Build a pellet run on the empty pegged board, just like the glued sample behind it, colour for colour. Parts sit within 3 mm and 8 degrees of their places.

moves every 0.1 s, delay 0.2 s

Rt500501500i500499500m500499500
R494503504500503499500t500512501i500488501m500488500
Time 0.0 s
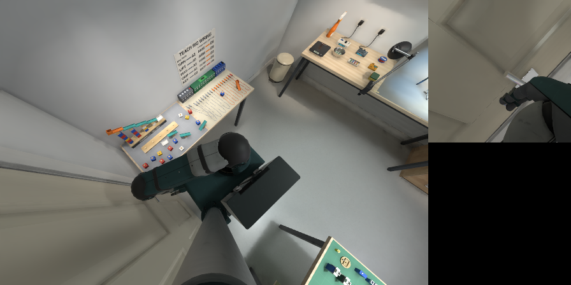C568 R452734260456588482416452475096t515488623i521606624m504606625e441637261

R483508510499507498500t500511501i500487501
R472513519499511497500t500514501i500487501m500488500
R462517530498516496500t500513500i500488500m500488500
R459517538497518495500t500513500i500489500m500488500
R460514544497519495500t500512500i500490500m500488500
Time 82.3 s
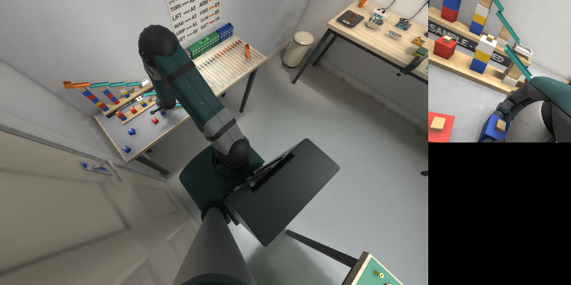C568 R419696379479597490455500589028t515526624i521568625m504571625e469563337

Ri499488497m500494498
hold
hold
R500490500i500488497
R499480499
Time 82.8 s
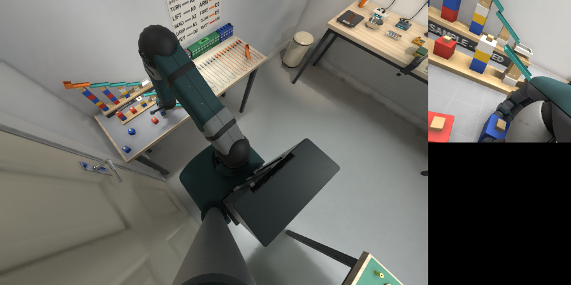C568 R419696379479597490455500589026t516528623i520568625m504570625e469563337

R495468495500499500500
R488462492500498501500
R472466492500496501500
R455475493499494501500
R444485498499494501500
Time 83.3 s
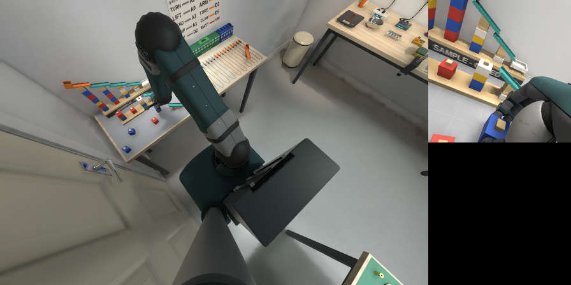C568 R416681377478597489453499588026t516528623i521567625m504570625e473554331

R441493504500495501500
R441498508500495501500
R443501509500496501500
R455506508500497501500
R469509506
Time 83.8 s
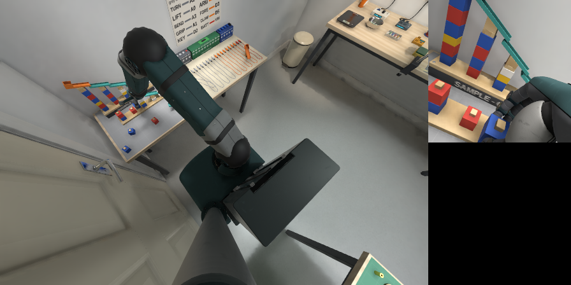C568 R382676378479597485443500582026t516528623i521567625m504570625e462562328

R484506503501499501500
hold
hold
hold
R500506500
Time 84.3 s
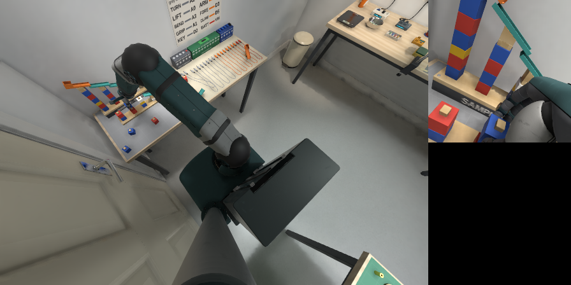C568 R374678380478596485442499581026t516528623i521567625m504570625e458569329

R500511500
R500512501
R500509501
R500508500
R500507500
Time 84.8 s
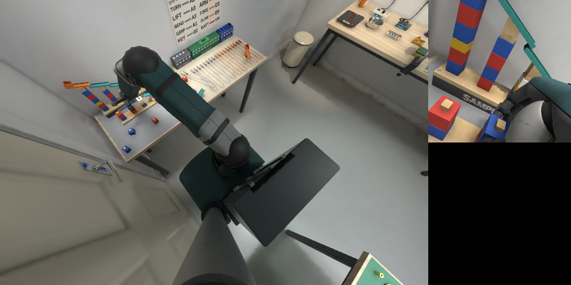C568 R374683380478596485442499581026t516528623i521567625m504570625e456571330

R500506500
R501505500
R501504500
hold
R500502500500500500500
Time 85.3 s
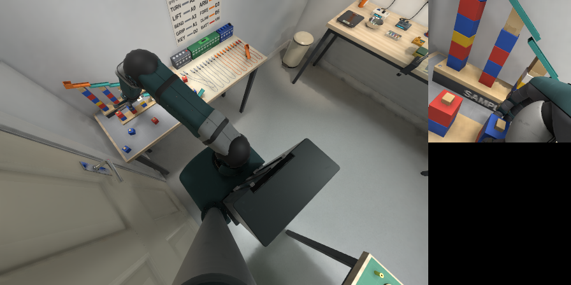C568 R374685380478596486442499581026t516528623i521567625m504570625e456573331

hold
R500500500
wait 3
Rt500514496i499490497m501496499
R500501500t500506499i500496499m500498500
R501502500t500499500i500501500m500501500
Rt500497500i500502500m500503500
Rt500498500i500502500m500502500
R500501500
Rt500497500i500503500m500501500
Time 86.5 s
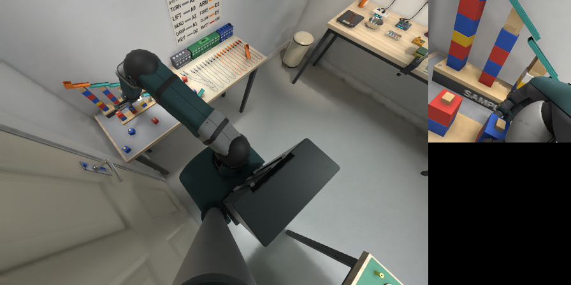C568 R374686380478596486442499581029t516526624i521569625m504571625e456573331

R500492500t500492500i500507500m500504500
R500482500m500505500
R503476502
R507474506500501500500t499497500
R521478516500503499500
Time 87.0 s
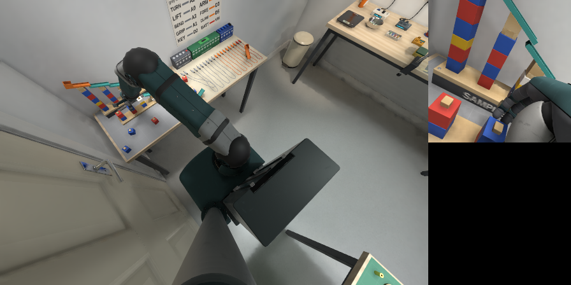C568 R374681380478596486442499581042t516519624i521576625m504576625e458569330

R536484527501505499500
R545490535501507498500
R548496538501507497500
R548499540502506497500
R549501541502506496500
